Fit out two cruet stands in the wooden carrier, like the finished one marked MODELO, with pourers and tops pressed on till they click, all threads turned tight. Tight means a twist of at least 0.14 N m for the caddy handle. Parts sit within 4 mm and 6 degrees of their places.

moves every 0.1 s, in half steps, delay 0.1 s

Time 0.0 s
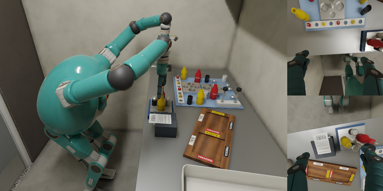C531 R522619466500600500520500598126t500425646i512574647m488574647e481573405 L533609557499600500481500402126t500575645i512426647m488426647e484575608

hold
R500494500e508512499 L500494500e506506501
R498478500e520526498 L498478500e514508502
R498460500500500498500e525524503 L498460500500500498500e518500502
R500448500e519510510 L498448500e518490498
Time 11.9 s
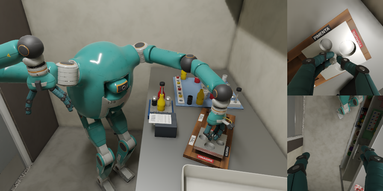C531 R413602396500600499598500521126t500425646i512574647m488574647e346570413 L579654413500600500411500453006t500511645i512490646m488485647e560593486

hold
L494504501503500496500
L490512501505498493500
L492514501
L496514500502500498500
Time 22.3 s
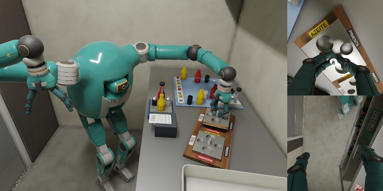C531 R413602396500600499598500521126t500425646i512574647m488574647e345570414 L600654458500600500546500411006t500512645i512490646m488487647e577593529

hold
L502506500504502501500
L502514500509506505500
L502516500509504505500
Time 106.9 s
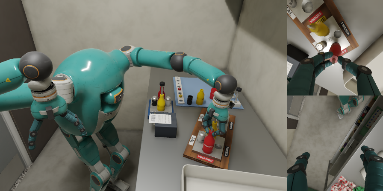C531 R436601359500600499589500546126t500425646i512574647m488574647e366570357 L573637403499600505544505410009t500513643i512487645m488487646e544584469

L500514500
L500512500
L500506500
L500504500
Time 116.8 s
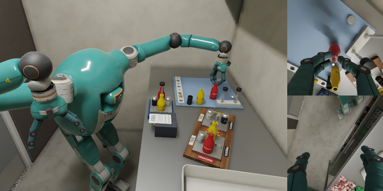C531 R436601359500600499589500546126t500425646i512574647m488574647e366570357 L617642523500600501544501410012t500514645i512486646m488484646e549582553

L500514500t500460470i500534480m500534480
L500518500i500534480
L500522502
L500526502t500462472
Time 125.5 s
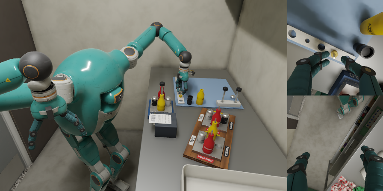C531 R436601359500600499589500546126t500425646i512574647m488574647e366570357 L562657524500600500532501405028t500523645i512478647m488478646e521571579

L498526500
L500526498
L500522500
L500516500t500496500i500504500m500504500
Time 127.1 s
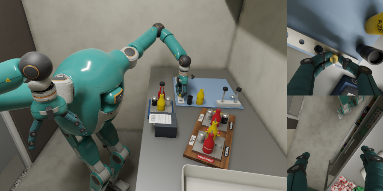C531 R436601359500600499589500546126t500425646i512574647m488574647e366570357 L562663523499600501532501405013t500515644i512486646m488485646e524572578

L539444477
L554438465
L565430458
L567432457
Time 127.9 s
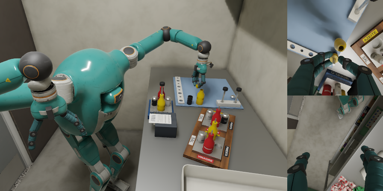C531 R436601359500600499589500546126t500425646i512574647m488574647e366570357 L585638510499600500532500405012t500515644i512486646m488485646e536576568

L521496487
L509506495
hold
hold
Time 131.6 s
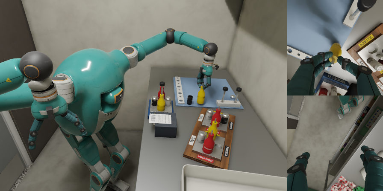C531 R436601359500600499589500546126t500425646i512574647m488574647e366570357 L591639507499600502532503405009t500512643i512486646m488486646e542577562

L531474412
L538478397
L537482395500500500500
L536486399e533500395
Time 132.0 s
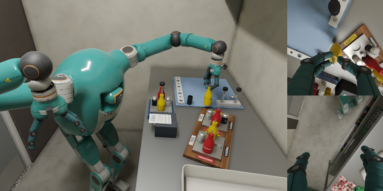C531 R436601359500600499589500546126t500425646i512574647m488574647e366570357 L597632490499600503532503405009t500512643i512486646m488486646e551579547

L532492413
L526498430
L515512458
L507516479
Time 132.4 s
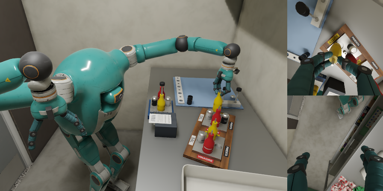C531 R436601359500600499589500546126t500425646i512574647m488574647e366570357 L604631471498600503532503405009t500512643i512486646m488486646e557579527

L503514494
L502506498
hold
L500500500
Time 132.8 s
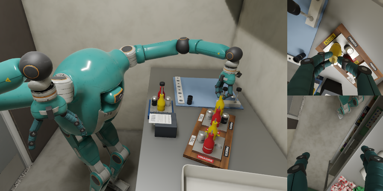C531 R436601359500600499589500546126t500425646i512574647m488574647e366570357 L605633468499600503532503405009t500512643i512486646m488486646e558581523

hold
hold
hold
L500504498506500501500t500464474m500534480
L501510496512500503500
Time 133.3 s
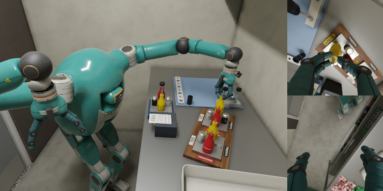C531 R436601359500600499589500546126t500425646i512574647m488574647e365570357 L605633468499600503532503405009t500512643i512486646m488486646e558581524

L501512494510500503500
L500512496
L500512500
L500512500
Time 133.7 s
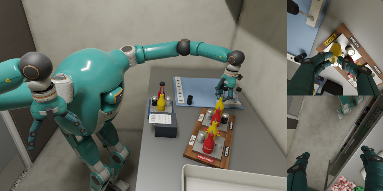C531 R436601359500600499589500546126t500425646i512574647m488574647e365570357 L605636467497600509532509406009t500512643i512486646m488486646e558582519

L500512500
L500514500
L500514500
L500512500
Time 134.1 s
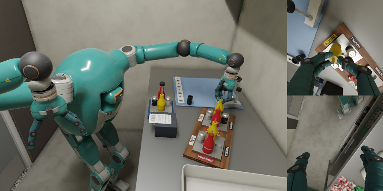C531 R436601359500600499589500546126t500425646i512574647m488574647e365570357 L605639467497600509532509406009t500512643i512486646m488486646e558583519

L500508500
L500506500
hold
hold
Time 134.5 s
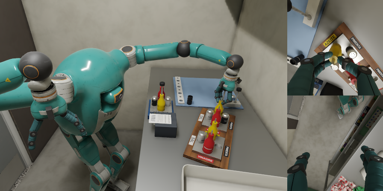C531 R436601359500600499589500546126t500425646i512574647m488574647e365570357 L605641467497600509532509406009t500512643i512486646m488486646e558584519

L498500500t500471483i500527487m500527487
L498498500t500489496i500510497m500510497
L500498500t500501500i500499500m500499500
Lt500502500i500498500m500498500
Lt500502499i500497499m500497499
Lt500502499
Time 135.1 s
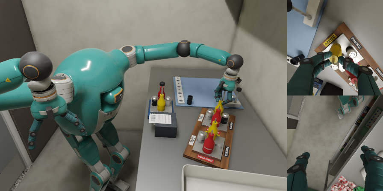C531 R436601359500600499589500546126t500425646i512574647m488574647e365570357 L605641467497600509532509406016t500516643i512483646m488483646e558584519

hold
L500488500i500499500m500499500
L500470500t500499500
L500452500t500508502i500492501m500492501
L498442502t500510502i500491501m500491501
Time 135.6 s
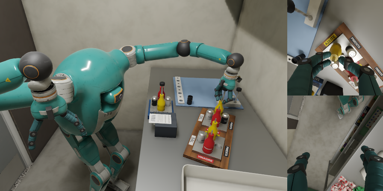C531 R436601359500600499589500546126t500425646i512574647m488574647e365570357 L605638467497600509532509406018t500517643i512482646m488482646e558583519

L499452526500496500500t500510502
L502476568500488500500
L505496604500480500500t500503501
L505504620500478500500i500499500
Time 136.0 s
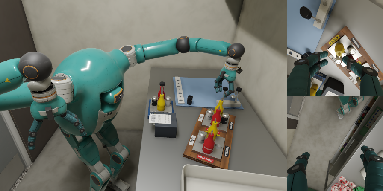C531 R436602358500600499589500546126t500425646i512574647m488574647e365570357 L605628474497600509536509407036t500527645i512474647m488474647e557579524

L503502625500478500500
L503502625500476502500
L505502620500476502500
L504502612502480500500
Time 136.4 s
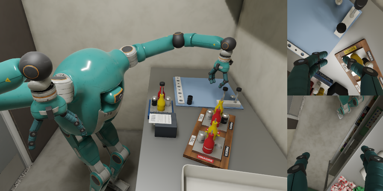C531 R436601359500600499589500546126t500425646i512574647m488574647e365570357 L606629500496600508551509415038t500528646i512473647m488473647e552578545

L504502598502482500500
L504500582500484500500
L502500562500488500500
L501500544500492500500
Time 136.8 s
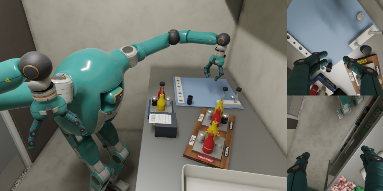C531 R436601359500600499589500546126t500425646i512574647m488574647e365570357 L606629522495600507563509423038t500528646i512473647m488473647e546577556

L501502526
L501500512
hold
L500500500
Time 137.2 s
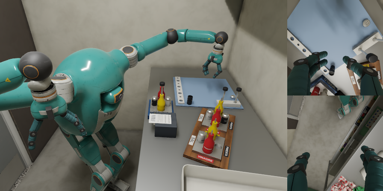C531 R436601359500600499589500546126t500425646i512574647m488574647e365570357 L607629529494600507565509425038t500528646i512473647m488473647e544577559

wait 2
B499502496
B496506486
B492513472
B488520457
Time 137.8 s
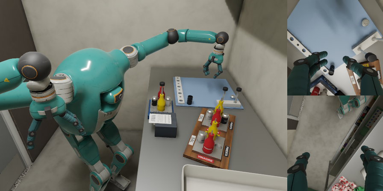C531 R434602359500600500589500545126t500425646i512574647m488574647e364570360 L608629527494600507564509424038t500528646i512473647m488473647e545577559

B485525445
B482530435
B481532430
B481533428
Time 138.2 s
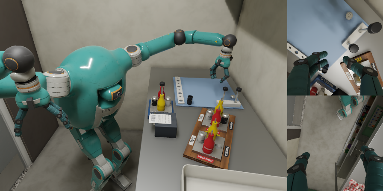C531 R416602372500600499595500530126t500425646i512574647m488574647e347570384 L614629511496600508552509415038t500528646i512473647m488473647e557577552

B481533428
B482531432
B484528440
B487523451
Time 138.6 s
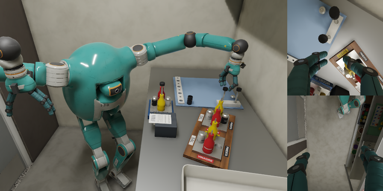C531 R396601394500600499600500509126t500425646i512574647m488574647e330570420 L618629487497600509532509406038t500528646i512473647m488473647e572577539

B491516464
B494509478
hold
hold
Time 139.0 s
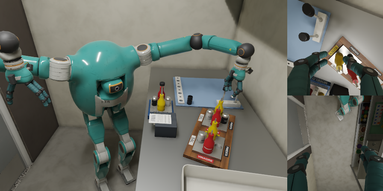C531 R387601408500600499600500498126t500425646i512574647m488574647e325570441 L619629474498600509521509403038t500528646i512473647m488473647e579577531

hold
hold
hold
hold
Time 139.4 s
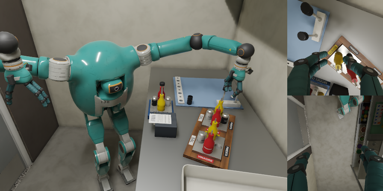C531 R387601407500600499600500498126t500425646i512574647m488574647e325570440 L619629474498600509521509403038t500528646i512473647m488473647e578577531

hold
L504500518
L511502539498500500500
L515504559
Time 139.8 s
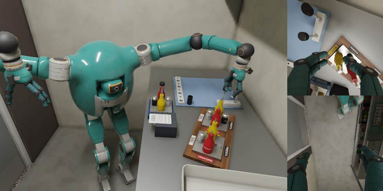C531 R387601407500600499600500498126t500425646i512574647m488574647e325570440 L619629475498600509521509403038t500528646i512473647m488473647e578577532

L519506574496502499500
L523506592496502499500
L529506601496500500500
L538506594496500500500
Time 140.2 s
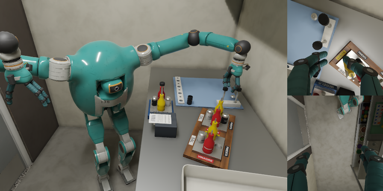C531 R387601407500600499600500498126t500425646i512574647m488574647e325570440 L623630491499600506520506402038t500528646i512473647m488473647e575574545

L551506584496500499500
L568508578496502499500
L584512574496502499500
L578532563496500500500
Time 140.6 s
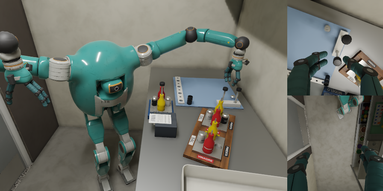C531 R387601408500600499600500498126t500425646i512574647m488574647e325570440 L634632510500600503520503402038t500528646i512473647m488473647e573573552

L567554550496500500500
L547574535
L529586523
L516582512
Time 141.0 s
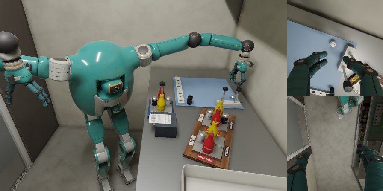C531 R387601407500600499600500498126t500425646i512574647m488574647e325570441 L648642522499600500520500402038t500528646i512473647m488473647e577580544

L509570505500500498500
L504550501
L500534500
L500518500
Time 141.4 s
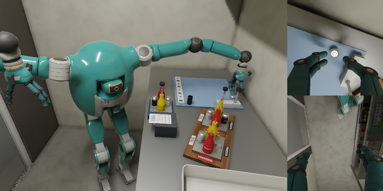C531 R387601407500600499600500498126t500425646i512574647m488574647e325570440 L650658523499600500520500402038t500528646i512473647m488473647e579586541

hold
hold
hold
hold
L500512500
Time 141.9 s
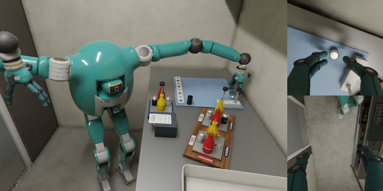C531 R387601407500600499600500498126t500425646i512574647m488574647e325570440 L650660523500600500520500402038t500528646i512473647m488473647e579587541

L500522500
L500528500
L500524500
L500520500
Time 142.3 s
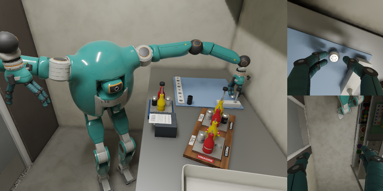C531 R387601407500600499600500498126t500425646i512574647m488574647e325570440 L650665523500600500520500402038t500528646i512473647m488473647e579588541

L500514500t500496500i500504500m500504500
L500510500t500495500i500505500m500505500
Lt500495500i500505500m500505500
L500502500t500495500i500505500m500505500
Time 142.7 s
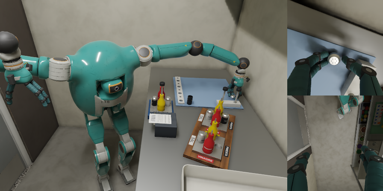C531 R387601407500600499600500498126t500425646i512574647m488574647e325570440 L650667523500600500520500402031t500525646i512476647m488476647e579590540

Lt500495500i500505500m500505500
Lt500498500i500505500m500505500
Lt500497499i500502499m500502499
Lt500492497i500505498m500506498
Lt500487495i500508497m500509497
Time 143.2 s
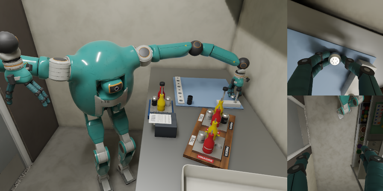C531 R387601407500600499600500498126t500425646i512574647m488574647e325570440 L650667524500600500520500402025t500522646i512480647m488479647e579590540

L498498500t500486495i500509497m500510497
L490486503i500510497m500511497
L479472507
L455468514
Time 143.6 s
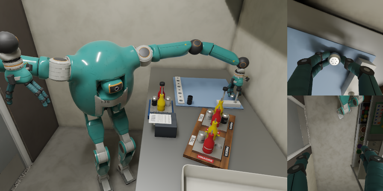C531 R387601407500600499600500498126t500425646i512574647m488574647e325570440 L648666524500600500520500402023t500520645i512480646m488480647e579588542

L432472520
L411476529500500500500
L397476531e441426580
L386476524e435434577
